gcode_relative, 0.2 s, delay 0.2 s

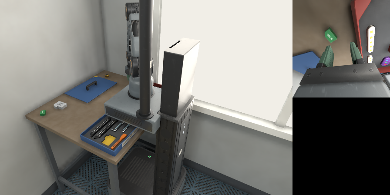R 290 -256 892, 0 0 -100, -99 17 0, 47. Base. Camera -451 857 1606, 41 -73 -55, -87 -49 1

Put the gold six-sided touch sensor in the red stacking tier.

G91 G1 X55.9 Y-9.1 Z0.1 A0.2 B-0.2 C-5.8 S47.6
